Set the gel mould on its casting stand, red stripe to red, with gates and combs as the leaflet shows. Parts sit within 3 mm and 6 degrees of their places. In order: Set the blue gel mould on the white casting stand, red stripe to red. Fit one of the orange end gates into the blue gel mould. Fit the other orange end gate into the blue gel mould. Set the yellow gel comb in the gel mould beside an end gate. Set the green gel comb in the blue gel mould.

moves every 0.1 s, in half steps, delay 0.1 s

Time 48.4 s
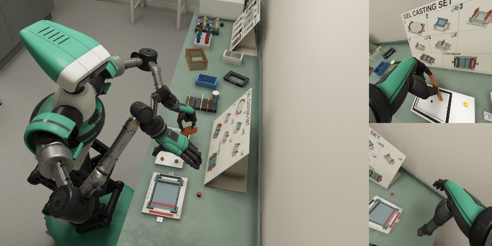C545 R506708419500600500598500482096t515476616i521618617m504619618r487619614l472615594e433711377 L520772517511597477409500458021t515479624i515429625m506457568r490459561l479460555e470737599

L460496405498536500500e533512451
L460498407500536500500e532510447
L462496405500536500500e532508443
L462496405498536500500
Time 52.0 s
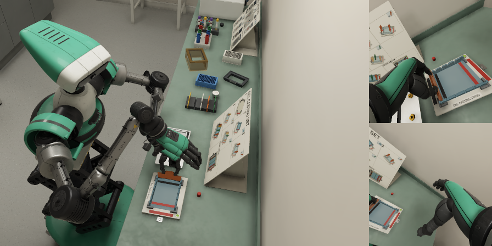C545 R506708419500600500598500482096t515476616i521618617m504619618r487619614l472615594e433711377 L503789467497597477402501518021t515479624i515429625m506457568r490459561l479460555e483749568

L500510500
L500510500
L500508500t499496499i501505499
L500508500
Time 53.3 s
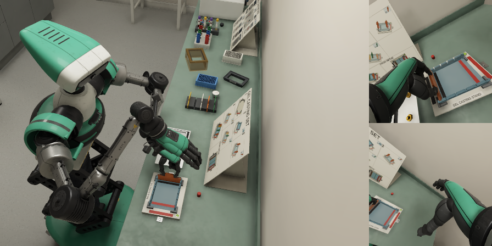C545 R506708419500600500598500482096t515476616i521618617m504619618r487619614l472615594e433711377 L503792467497597477402501518023t514481624i515428625m506457568r490459561l479460555e483750568

Lt500505500i500494500m500500501r500500501
Lt500506500i500492500m500500503r500500502l500500502
Lt501504500m500500504r500501503
Lm500500504r500501503
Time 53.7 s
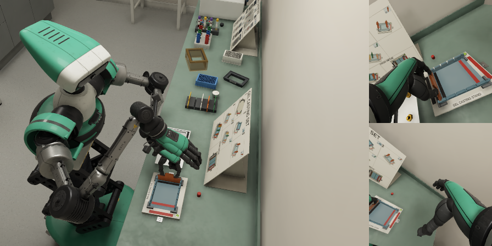C545 R506708419500600500598500482096t515476616i521618617m504619618r487619614l472615594e433711377 L503792467497597477402501518032t514486624i515421626m506457570r491459562l479460556e483750568

Ll500500502
Lm500500502r500500502
hold
Ll500501501
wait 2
L500498500
L498482500e506486501
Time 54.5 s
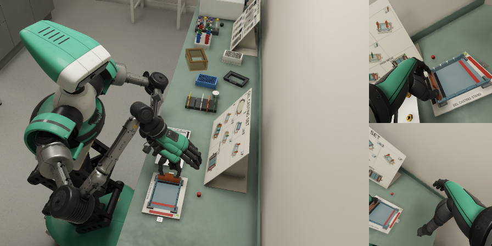C545 R506708419500600500598500482096t515476616i521618617m504619618r487619614l472615594e433711377 L503792467497597477402501518034t515487624i515419626m506457574r491460566l479461559e483750568

L498462500
L502446502
L503440508500498500500
L516456538500486500500
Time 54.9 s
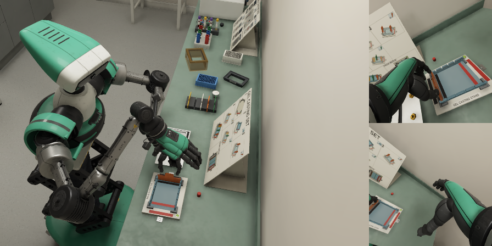C545 R506708419500600500598500482096t515476616i521618617m504619618r487619614l472615594e433711377 L503785467497597476402501518034t515487624i515419626m506457574r491460566l479461559e484747568

L529484571500472502500e489488549
L537500590500466502500e481490562
L538500595500464500500e477492562
L536500594500464500500e476494560
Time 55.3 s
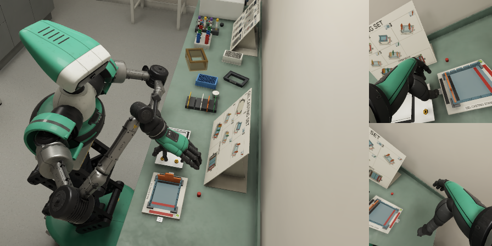C545 R506708419500600500598500482096t515476616i521618617m504619618r487619614l472615594e432711377 L508780480500597476400500501034t515487624i515419626m506457574r491460566l479461559e482744577

L536500592500464500500e474492558
L538500593500464500500e472490553
L538500593500464500500e470488551
L536500592500464500500e471486545
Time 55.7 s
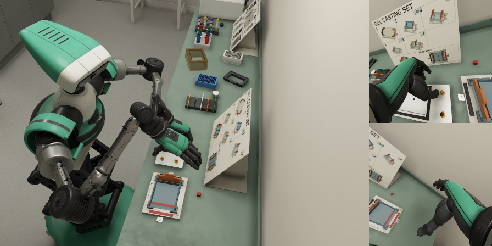C545 R506708419500600500598500482096t515476616i521618616m504619618r487619614l472615594e433711377 L516780500507597476403501474034t515487624i515419626m506457574r491460566l479461559e476742590

L536500592500464500500e471486541
L538500593502464500500e474486535
L538500593502464500500e474486533
L539500591500464500500
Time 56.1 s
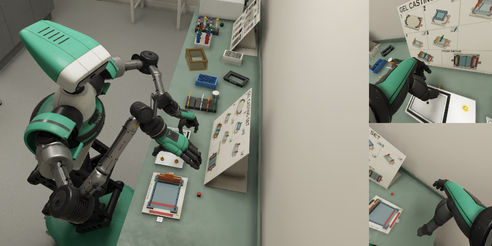C545 R506708419500600500598500482096t515476616i521618617m504619618r487619614l472615594e433712377 L525780521513597479414500449034t515487624i515419626m506457574r491460566l479461559e470739599

L539500591500464500500
L538500593500464500500
L538500593500464500500
L538500593500464500500
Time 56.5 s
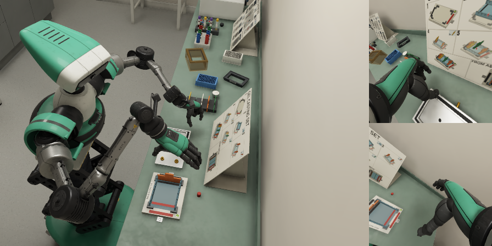C545 R506708419500600500598500482096t515476616i521618617m504619618r487619614l472615594e433711377 L533780541518597483431500428034t515487624i515419626m506457574r491460566l479461559e464737605

L536500592500464500500e489486513
L536500592500464500500
L539500591500464498500
L539500591500464500500
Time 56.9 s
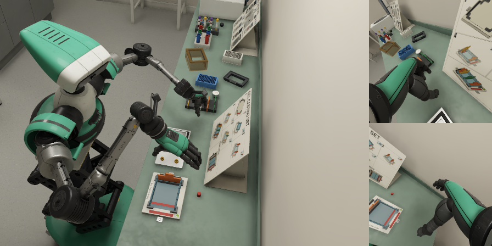C545 R506708419500600500598500482096t515476616i521618617m504619618r487619614l472615594e433712377 L541780562522597488453500412034t515487624i515419626m506457574r491460566l479461559e461734608

L539502591500464500500
L535508590500470500500
L531518588502478498500
L523530583502486498500
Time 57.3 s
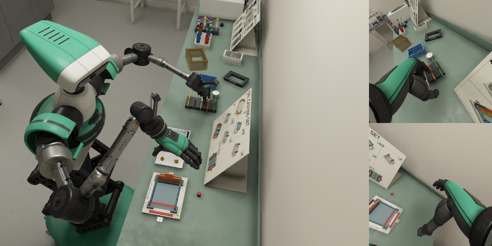C545 R506708419500600500598500482096t515476616i521618617m504619618r487619614l472615594e433712377 L549781582524597493476499403034t515487624i515419626m506457574r491460566l479461559e461734608

L516538574e489496509
L510534555500498500500
L506522539
L502512518
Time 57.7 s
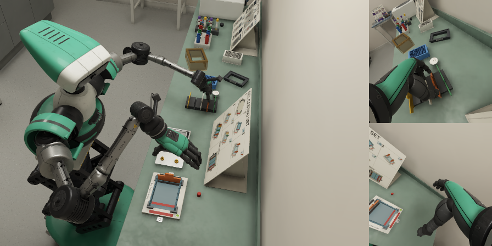C545 R506708419500600500598500482096t515476616i521618617m504619618r487619614l472615594e433711377 L553788597525597495483500401034t515487624i515419626m506457574r491460566l479461559e459734610

hold
L500500500
hold
hold
L498502498
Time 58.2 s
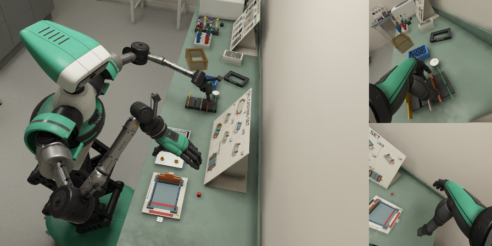C545 R506708419500600500598500482096t515476616i521618617m504619618r487619614l472615594e433712377 L553790600525597495483500401034t515487624i515419626m506457574r491460566l479461559e458734610

L496508498
L494510497
L494510499
L496510500
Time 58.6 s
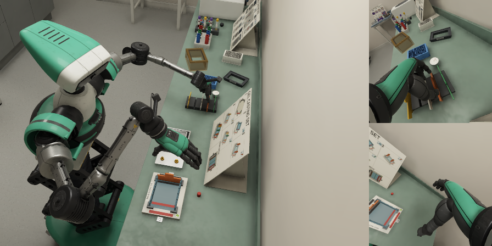C545 R506708419500600500598500482096t515476616i521618617m504619618r487619614l472615594e433712377 L553791600525597495483500401034t515487624i515419626m506457574r491460566l479461559e458735610

L498510500
L500510500
L500510500t500497500i500502500
L500510500i500503500
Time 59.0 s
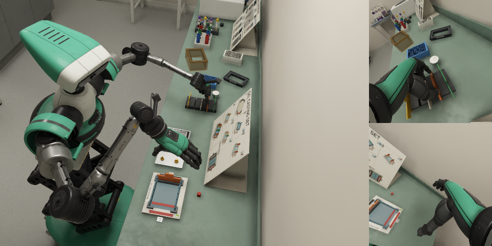C545 R506708419500600500598500482096t515476616i521618617m504619618r487619614l472615594e433712377 L552793600525597496483500401034t515487624i515419626m506457574r491460566l479461559e458735610

L500510500t500495500i500505500m500500498r499499498l500500498
Lt500500501i500501500m500499500r499500500l500500501
Lt500496500i500505500m500500499r499500500l501500500
Lt500499500i500503500m500500501r500500501l500500501
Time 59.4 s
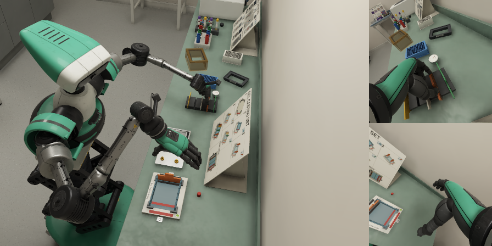C545 R506708419500600500598500482096t515476616i521618617m504619618r487619614l472615594e433712377 L552795600525597495483500402029t515484624i515423626m506456573r490460565l478461558e458736610

Lt500493500i500506500
Lt500496500i500506500
Lt500496500i500506500
Li500503499l501500500
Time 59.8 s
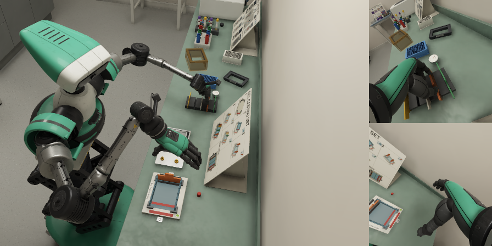C545 R506708419500600500598500482096t515476616i521618617m504619618r487619614l472615594e433712377 L552795600525597495483500401022t515479625i515428626m506457574r490460566l478461559e458736610

Lt500495499i500504499m500500498r500500498l501500498
Lm500500497r500500497
Lt500494499i500505499m500500497r500500497l500500497
Li501506499m500500497r500499498
hold
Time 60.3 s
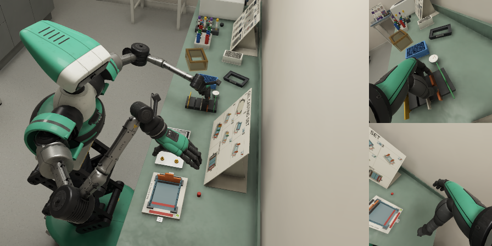C545 R506708419500600500598500482096t515476616i521618617m504619618r487619614l472615594e433712377 L552795600525597495483500401021t515479624i515429625m506456571r490460563l479461557e458736610

Lm500500498r500499498l500499499
L500498500
L498484496
L497464490
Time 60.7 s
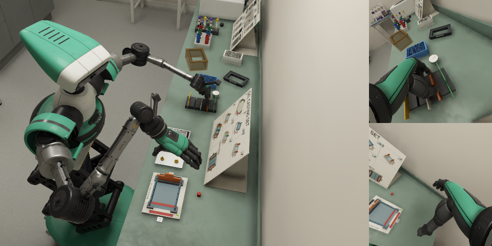C545 R506708419500600500598500482096t515476616i521618617m504619618r487619614l472615594e433712377 L552795600525597496483500401021t515479624i515429625m506456569r490459561l478460555e458736610

L496442479
L495428471
L489424455500504500500
L485428436500508500500
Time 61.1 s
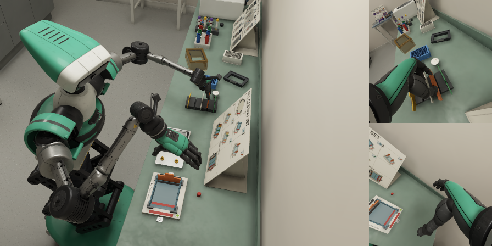C545 R506708419500600500598500482096t515476616i521618617m504619618r487619614l472615594e433712377 L551782594526597495483500402021t515479624i515429625m506456568r490459561l478460555e458734610

L476452421500516500500e511486495
L470476408500524500500
L464492404500528500500
L464496402500528500500
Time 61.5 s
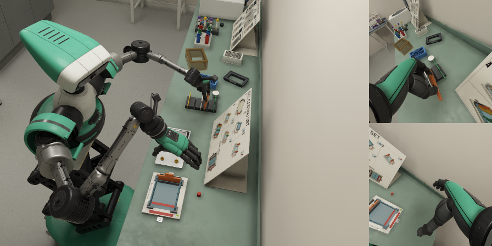C545 R506708419500600500598500482096t515476616i521618617m504619618r487619614l472615594e433711377 L546773576525596492469500405021t515479624i515429625m506456568r490459561l478460555e460731610

L464498404500528502500
L466498404500530502500
L466498402498530500500
L464498402498530500500e522508478
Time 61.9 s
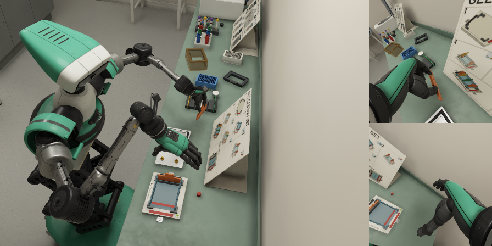C545 R506708419500600500598500482096t515476616i521618617m504619618r487619614l472615594e433711377 L539773555522597487449500414021t515479624i515429625m506456568r490459561l478460555e463734607

L464498404500530500500e527506473
L466496404500530500500
L464498402498530502500
L464498402498528502500
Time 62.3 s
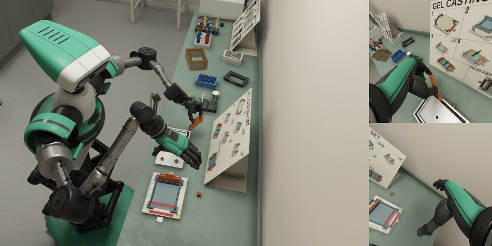C545 R506708419500600500598500482096t515476616i521618617m504619618r487619614l472615594e433711377 L531773534519597482432500427021t515479624i515429625m506456568r490459561l478460555e468736601

L466498402500528500500
L466496402500530500500e535508451
L464496404500530500500e534504449
L464498404498530500500e530508445
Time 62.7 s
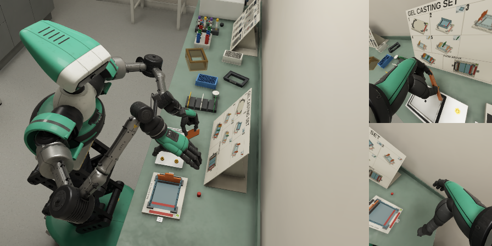C545 R506709419500600500598500482096t515476616i521618617m504619618r487619614l472615594e433711377 L524772512514597479417500444021t515479624i515429625m506456568r490459561l478460555e476739591

L466498402498530500500e528508441
L466498402500528500500e529506437
L466496404500528500500e525506434
L464496404498530500500e521506434
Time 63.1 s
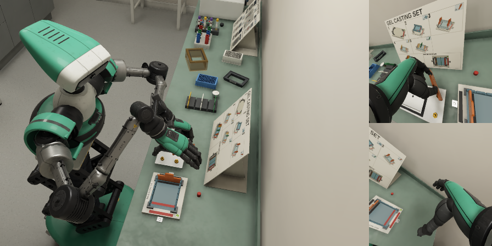C545 R506708419500600500598500482096t515476616i521618617m504619618r487619614l472615594e433711377 L516772490509597476407500463021t515479624i515429625m506456568r490459561l478460555e483741578

L464496402498530500500e519502434
L466498402498530500500e516500429
L466498402498530500500t501495499i500505499e512500429
L466496404500528500500e510498429
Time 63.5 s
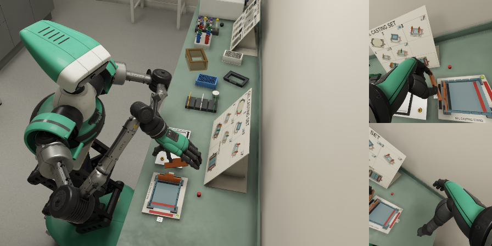C545 R506708419500600500598500482096t515476616i521618617m504619618r487619614l472615594e433711377 L509772469503597474401499484021t515479624i515429625m506456568r490459561l478460555e487741563

L464496404500528500500e506496428
L464498402498530500500e501496430
L466502404498528498500e497498433
L469510412498526500500e493500437
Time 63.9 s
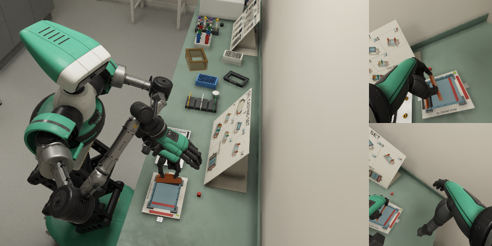C545 R506708419500600500598500482096t515476616i521618617m504619618r487619614l472615594e433711377 L501772447498597474400499506021t515479624i515429625m506456568r490459561l478460555e488740547

L477532435498518500500
L486554462498510500500
L494556483
L498542496
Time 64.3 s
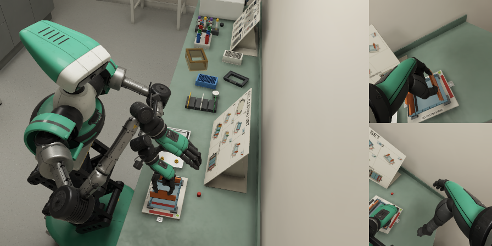C545 R506708419500600500598500482096t515476616i521618617m504619618r487619614l472615594e433711377 L497780435495597475402500518021t515479624i515429625m506456568r490459561l478460555e486742537

L500522500
L500508500
hold
hold
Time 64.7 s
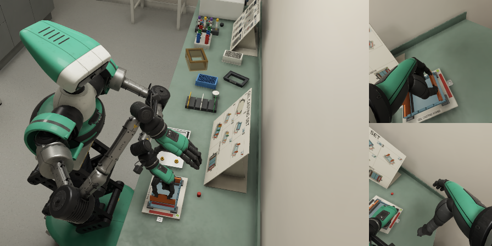C545 R506708419500600500598500482096t515476616i521618617m504619618r487619614l472615594e433711377 L497784435495596474402500518021t515479624i515429625m506456568r490459561l478460555e485745536

hold
L500500500502502498500
L500502498
L500502498502502498500
L500504500
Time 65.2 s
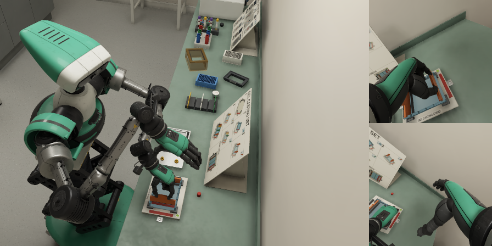C545 R506708419500600500598500482096t515476616i521618617m504619618r487619614l472615594e433711377 L497785434496597475402500519021t515479624i515429625m506456568r490459561l478460555e485745536

L500504500
L500506500
L500504500
L500504502
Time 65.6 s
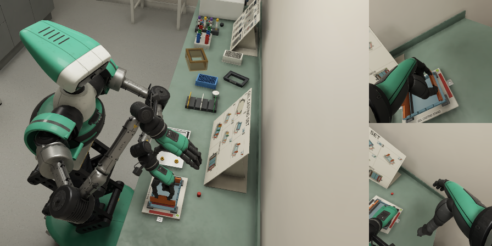C545 R506708419500600500598500482096t515476616i521618617m504619618r487619614l472615594e433711377 L497786434496597476402501519021t515479624i515429625m506456568r490459561l478460555e485746536

L500506502
L500508500
L500508500
L498508500
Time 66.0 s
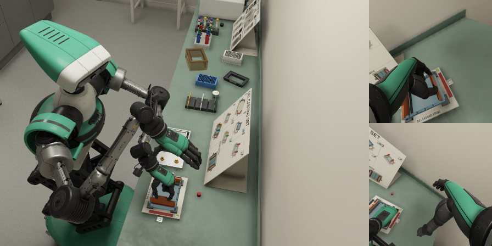C545 R506708419500600500598500482096t515476616i521618617m504619618r487619614l472615594e433711377 L497787434496597476402501519021t515479624i515429625m506456568r490459561l478460555e485746536

L500508500
L500508500
L498510500e500498500
L498510500
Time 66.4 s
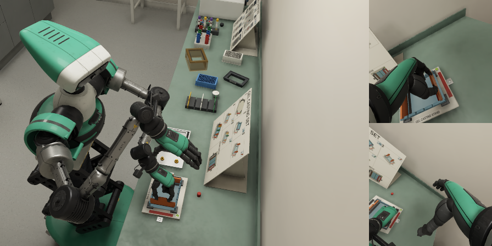C545 R506708419500600500598500482096t515476616i521618617m504619618r487619614l472615594e433711377 L497789434496597476402501519021t515479624i515429625m506456568r490459561l478460555e485747536

L500508500t499495499
L500508500
L500508500
L500508500
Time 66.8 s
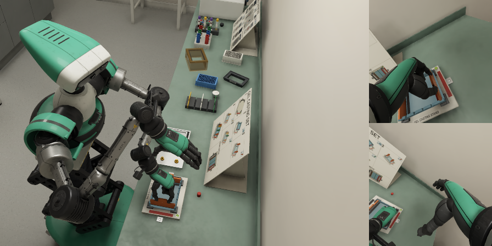C545 R506708419500600500598500482096t515476616i521618617m504619618r487619614l472615594e433711377 L497792434496597476402501519021t515479624i515429625m506456568r490459561l478460555e485747536

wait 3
Lt500497500i500503500
Lt500499500i500501500
Lt500501500i500499500
Lt500502500i500498500
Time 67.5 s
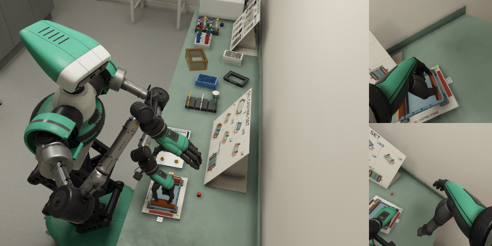C545 R506708419500600500598500482096t515476616i521618617m504619618r487619614l472615594e433711377 L497792434496597476402501519022t514480624i514428626m506456568r490459561l478460555e484748536

Lt500502500i500498500
Lt500503500i500497500
Lt500507500i500492500m500500502r500500502l500500501
Lm500500504r500501503l500500502
Lm500500504r500502503
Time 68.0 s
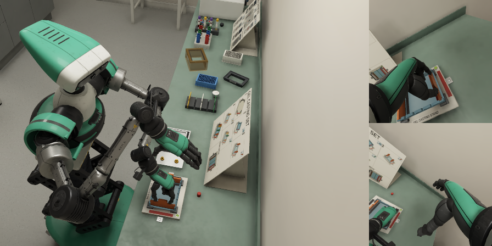C545 R506708419500600500598500482096t515476616i521618617m504619618r487619614l472615594e433711377 L497792434496597476402501519031t514485624i514422626m506457570r490459562l478460556e484748536

Lt501501500m500500503r500501503l500500502
Lm500500502
hold
Lr500500501l501500501
hold
Ll501501501
hold
L498490502
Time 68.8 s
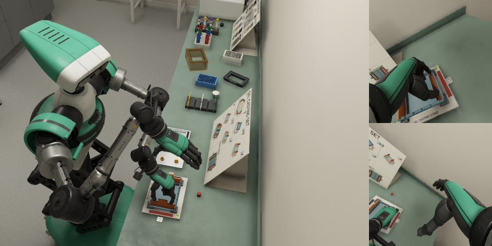C545 R506708419500600500598500482096t515476616i521618617m504619618r487619614l472615594e433711377 L497792434496597476402501519034t515487624i514419626m506457574r490460566l479460559e484748536

L498472502
L500452502
L502440504500498500500
L509446525500492500500e513476513
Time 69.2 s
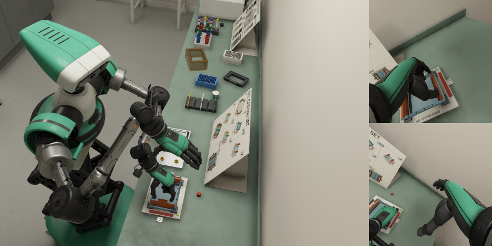C545 R506708419500600500598500482096t515476616i521618617m504619618r487619614l472615594e433711377 L497787435496597475402501519034t515487624i514419626m506457574r490460566l479461559e485746536

L521472563500482500500e513486544
L532494592500474500500e509500567
L535500602500470502500e504504575
L535500602500468502500e500504574
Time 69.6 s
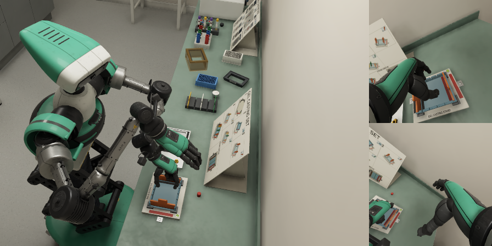C545 R506708419500600500598500482096t515476616i521618617m504619618r487619614l472615594e433711377 L501780446499597475400501507034t515487624i514419626m506457574r490460566l479461559e487743545

L534502600502468500500e496504572
L534502600502468500500e492502574
L535502602500470500500e488500573
L535500602500470500500e486498573
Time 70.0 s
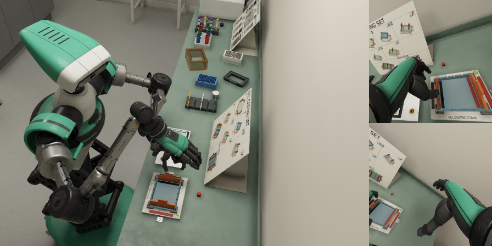C545 R506708419500600500598500482096t515476616i521618617m504619618r487619614l472615594e433711377 L509780468505597475401501484034t515487624i514419626m506457574r490460566l479461559e487744561

L533500602502468502500e482496571
L531502602502468502500e479494568
L529500602500470500500e475494568
L527500603500470500500e471494567
